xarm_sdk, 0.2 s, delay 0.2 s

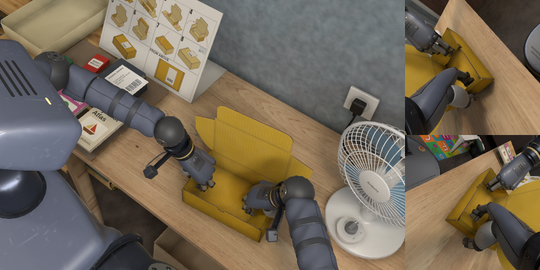R 496 -172 45, 24 -17 -95, -15 97 -21, 54, tips 15 13 125, 24 84 125, 6 81 125, -10 40 66, -21 39 60. L 462 41 34, 18 29 -94, -15 95 26, 9, tips 15 -42 122, 24 -67 124, 6 -66 124, -10 -43 56, -22 -42 51. Base. Camera -30 -393 1116, 46 38 -80, 64 -77 1
right.set_servo_cartesian([495.6, -172.3, 44.9, -167.6, 12.2, -168.6])
right.set_gripper_position(478)
right.move_thumb(15.1, 13.5, 124.5)
right.move_index(24.1, 84.0, 125.4)
right.move_middle(6.0, 81.0, 125.2)
right.move_ring(-9.8, 40.1, 66.1)
right.move_little(-21.3, 39.3, 59.9)
left.set_servo_cartesian([462.3, 40.9, 34.0, 164.5, 12.3, -174.6])
left.set_gripper_position(82)
left.move_thumb(14.7, -42.0, 122.5)
left.move_index(23.8, -66.6, 124.1)
left.move_middle(5.8, -65.9, 123.6)
left.move_ring(-9.8, -43.0, 55.9)
left.move_little(-21.8, -42.2, 50.6)
base.move(0.0, 0.0, 0.0)

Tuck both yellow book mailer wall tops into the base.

right.set_servo_cartesian([496.7, -176.7, 37.8, -165.7, 12.2, -168.7])
right.set_gripper_position(430)
right.move_thumb(15.2, 20.2, 124.5)
right.move_index(24.1, 85.0, 125.0)
right.move_middle(6.4, 81.4, 125.1)
right.move_ring(-10.4, 40.2, 66.1)
right.move_little(-21.2, 39.3, 59.5)
left.set_servo_cartesian([462.2, 40.4, 32.5, 164.4, 12.1, -174.8])
left.set_gripper_position(2)
left.move_thumb(17.5, -68.9, 109.2)
left.move_index(21.6, -49.9, 118.3)
left.move_middle(5.3, -51.7, 116.6)
left.move_ring(-10.1, -42.3, 56.4)
left.move_little(-21.5, -42.3, 50.5)
